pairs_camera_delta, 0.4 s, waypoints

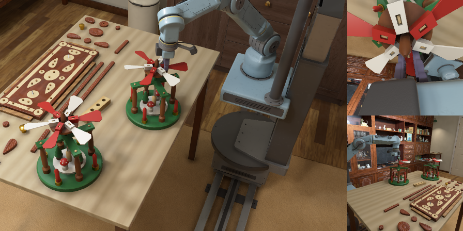R -28 -181 1538, -10 72 68, -16 -69 70, 15. Base. Camera 1163, 8 -72 -69

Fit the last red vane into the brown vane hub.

position x=-1 y=+0 z=-2 rotation rx=+0.4 ry=+1.2 rz=-1.1 grip=-15 | base forward=+0 left=+0 turn_left=+0.0
